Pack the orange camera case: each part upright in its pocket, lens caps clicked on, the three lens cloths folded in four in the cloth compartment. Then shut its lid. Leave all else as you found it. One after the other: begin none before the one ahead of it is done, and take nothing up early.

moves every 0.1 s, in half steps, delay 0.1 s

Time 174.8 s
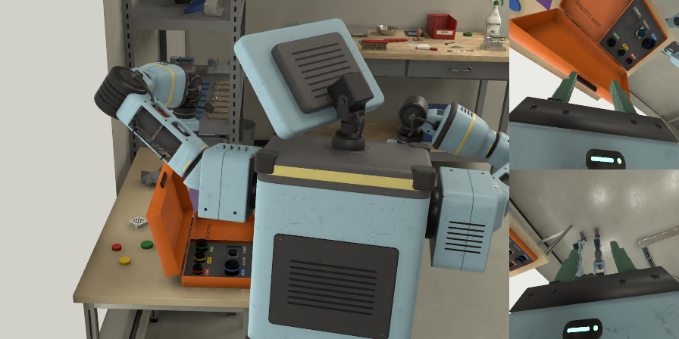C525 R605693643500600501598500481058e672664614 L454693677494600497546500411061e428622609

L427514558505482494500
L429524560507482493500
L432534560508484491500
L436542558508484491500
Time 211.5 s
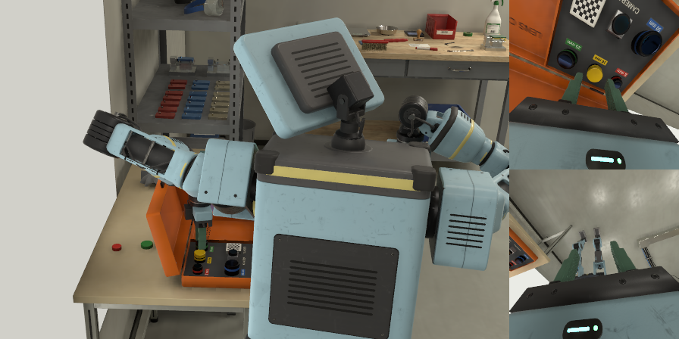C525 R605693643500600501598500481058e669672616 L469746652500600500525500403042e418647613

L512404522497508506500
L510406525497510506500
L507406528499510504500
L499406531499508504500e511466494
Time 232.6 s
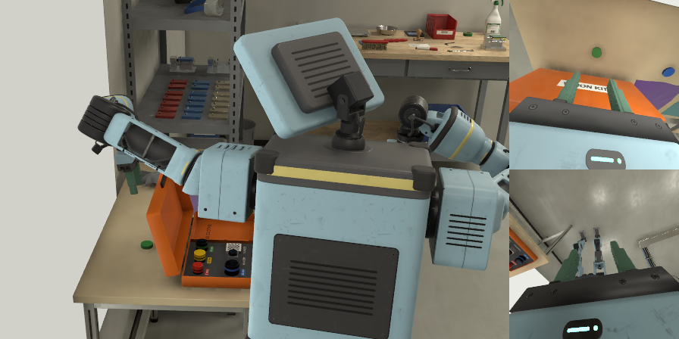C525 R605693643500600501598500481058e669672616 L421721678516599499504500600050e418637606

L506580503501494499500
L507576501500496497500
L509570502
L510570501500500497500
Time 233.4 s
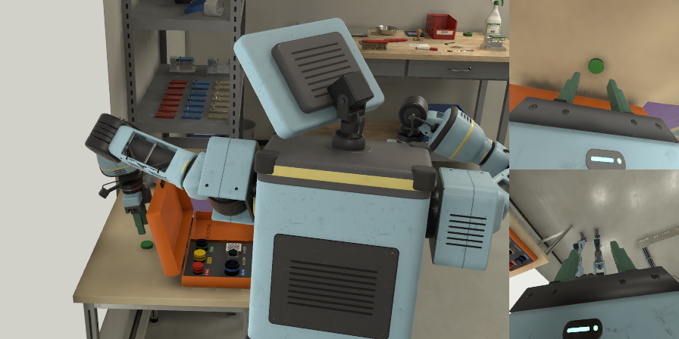C525 R605693643500600501598500481058e669672616 L424751678520598500500500600050e419652616

L503514500
hold
hold
hold
L500504500
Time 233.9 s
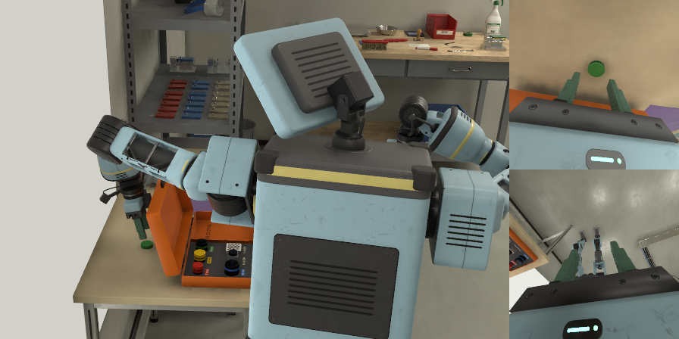C525 R605693643500600501598500481058e669672616 L425755678520598500500500600050e419653617

L501510501500500500497
L503520503
L504530504
L504534504
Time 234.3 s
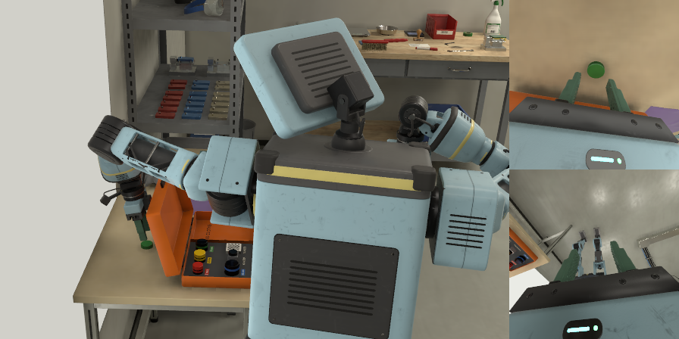C525 R605693643500600501598500481058e669672616 L425756678520598500500500600047e420654619

L506534503
L501528501
L500522500
L500512500
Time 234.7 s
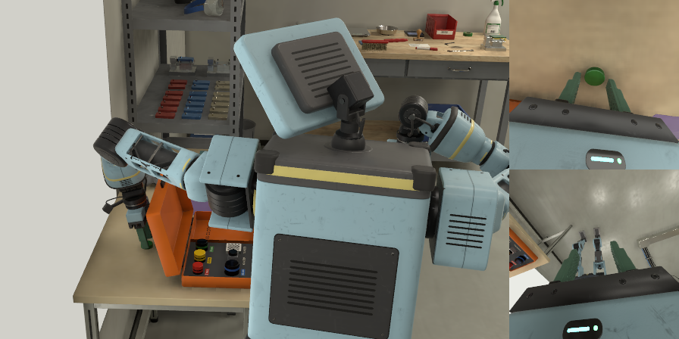C525 R605693643500600501598500481058e669672616 L425764679520598500500500600047e422658623

hold
hold
L500500500
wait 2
L500502500500500500496
L500504500500500500492
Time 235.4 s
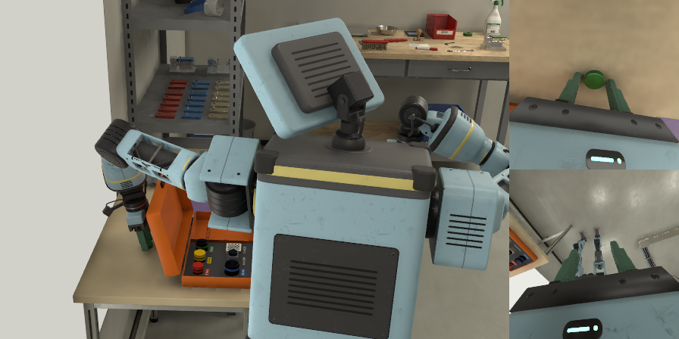C525 R605693643500600501598500481058e669672616 L425766679520598500500500600047e423658623

L500502500500500500492
L501502499500500500492
L501502499499500499492
hold
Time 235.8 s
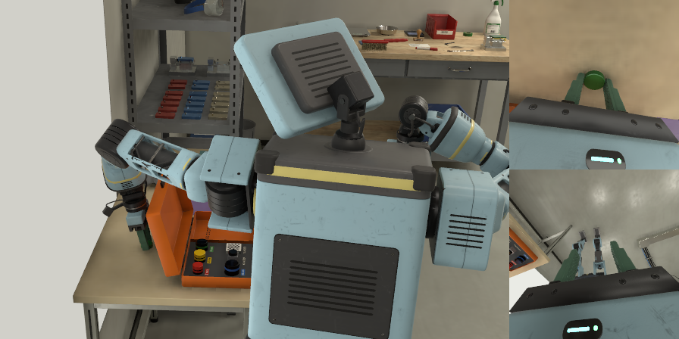C525 R605693643500600501598500481058e669672616 L425766679520598500500500600036e423658623

L500502500500500500492
hold
hold
L497494500
L496484499
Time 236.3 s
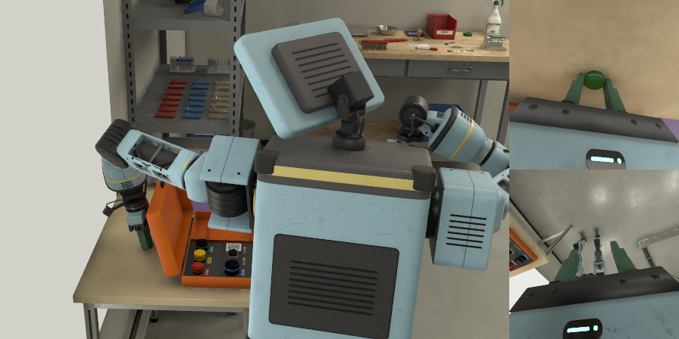C525 R605693643500600501598500481058e669672616 L425766678520598500500500600036e423659624

L493464499
L490448499
L489430500
L489420498499500501500e480474460
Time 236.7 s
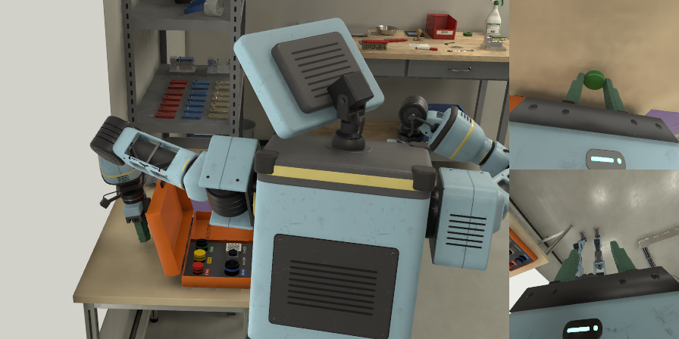C525 R605693643500600501598500481058e669672616 L424757678521598500500500600036e421655620

L489410498500500503500
L488406495499500504500
L490402496499502504500
L493400496499504504500
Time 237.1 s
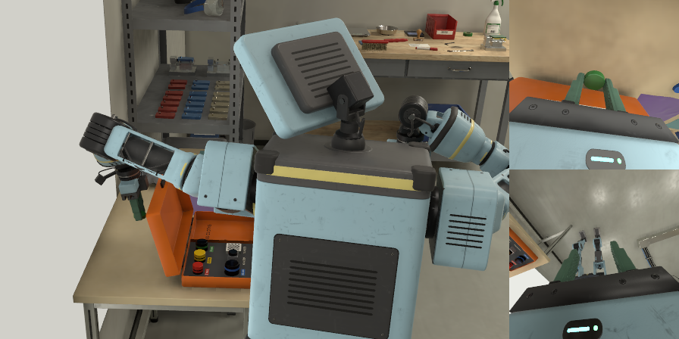C525 R605693643500600501598500481058e669672616 L422738678518598501500499600036e417649610

L494400497499506504500
L496398496499510504500
L498400496500516503500
L501400496500518503500
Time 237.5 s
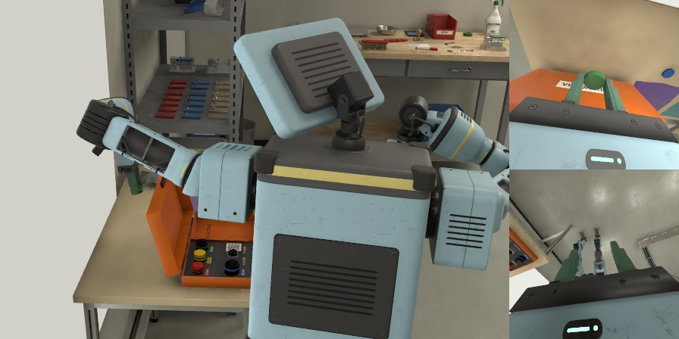C525 R605693643500600501598500481058e669672616 L421719678516599500505500600036e417639605

L507416495499524501500
L515432495499530501500
L521452495499534501500
L525464493500534500500
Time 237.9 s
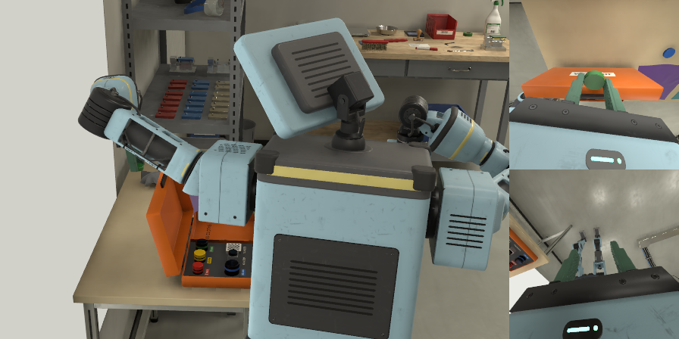C525 R605693643500600501598500481058e669672616 L422701677514599497522500597036e419631603

L525474493500534500500
L525478493500534500500
L525484493500534500500
L525486493500534500500
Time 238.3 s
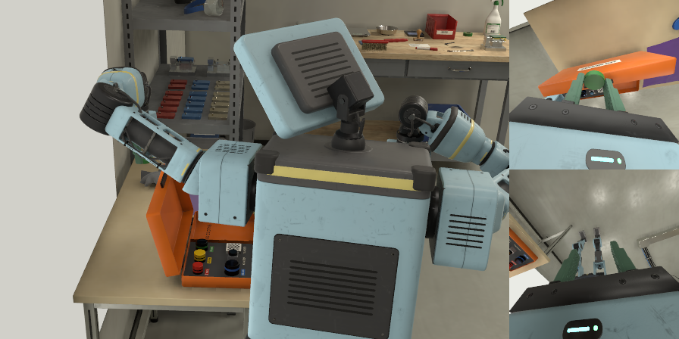C525 R605693643500600501598500481058e669672616 L428694675512599493549500587036e421629602

L528488493500534500500
L528490493500534500500
L528490493499534499500
L527490495499534499500
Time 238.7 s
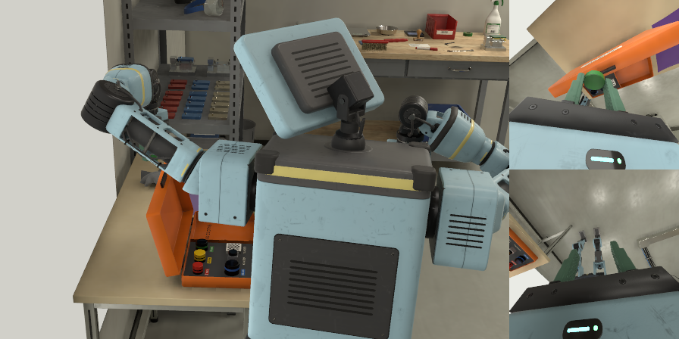C525 R605693643500600501598500481058e669672616 L434691674510599491570500571036e421627603

L528492493500534500500
L528494493500534500500
L529496494500534500500
L529498494499532499500
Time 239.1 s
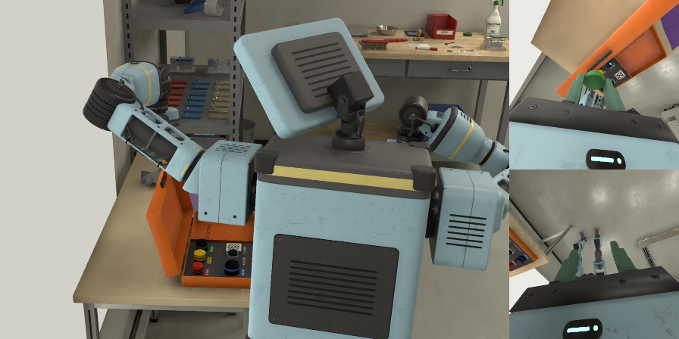C525 R605693643500600501598500481058e669672616 L440689673507599488584500554036e422626604

L529498494499532499500
L531498493500534500500
L531500493500534500500
L532502494499534499500
